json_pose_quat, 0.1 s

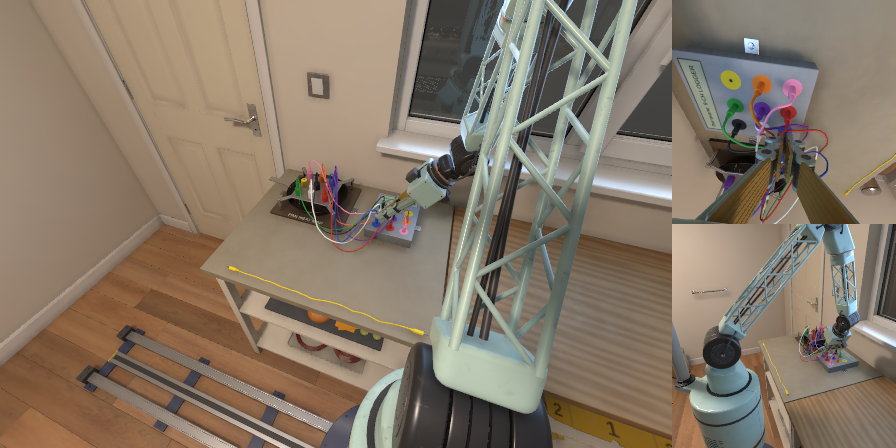R 558 -359 895, 45 34 -82, -59 80 1, 2. Base. Camera 48 166 1560, 60 -38 -71, -54 -84 0
{"arm": {"position": [0.558, -0.359, 0.895], "rotation": [0.282, -0.297, 0.907, 0.097], "gripper": 0.002}, "base": [0.000, 0.000, 0.000]}

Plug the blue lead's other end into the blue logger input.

{"arm": {"position": [0.558, -0.359, 0.893], "gripper": 0.000}}
